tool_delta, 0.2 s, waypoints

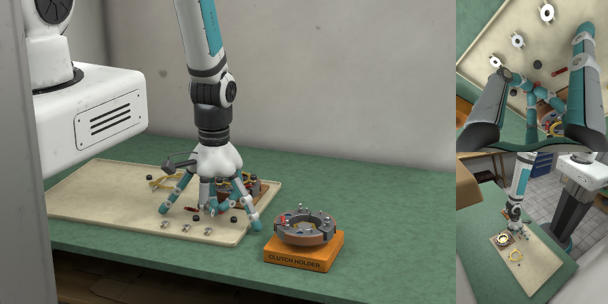R -39 653 1343, 0 100 0, 40 0 92, 5, tips 0 -10 133, 100 -33 140, 6 8 134, -7 9 134, -99 -32 140. Base. Camera 667, -1 37 93, 100 2 0

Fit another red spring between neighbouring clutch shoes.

R492496478500500496495t500504497i501499499m497497497r503496497l503502502
